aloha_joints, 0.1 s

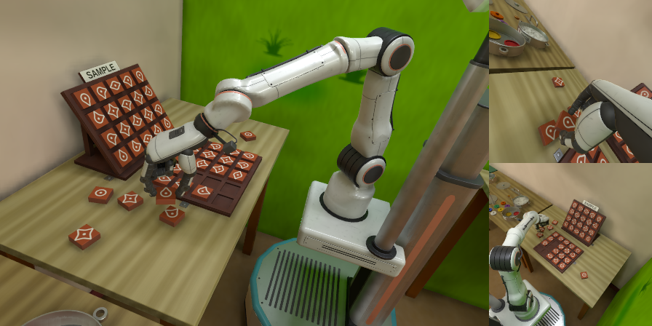R joints -38 5 108 -24 32 13, 546 373 82, 6 0 -100, 87 48 6, 26, tips 21 35 177, 21 99 178, 9 64 90, -14 60 80, -31 59 72. Torso joints 327. Base. Camera 230 924 602, 19 -82 -55, -94 -31 14
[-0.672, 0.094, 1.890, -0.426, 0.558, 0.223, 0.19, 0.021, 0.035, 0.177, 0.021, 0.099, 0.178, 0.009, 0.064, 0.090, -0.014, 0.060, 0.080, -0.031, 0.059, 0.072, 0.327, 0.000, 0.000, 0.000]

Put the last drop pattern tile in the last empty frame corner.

[-0.610, 0.032, 1.959, -0.085, 0.526, -0.235, 0.08, 0.022, 0.048, 0.174, 0.023, 0.087, 0.176, 0.009, 0.064, 0.090, -0.014, 0.060, 0.079, -0.030, 0.059, 0.073, 0.327, 0.000, 0.000, 0.000]
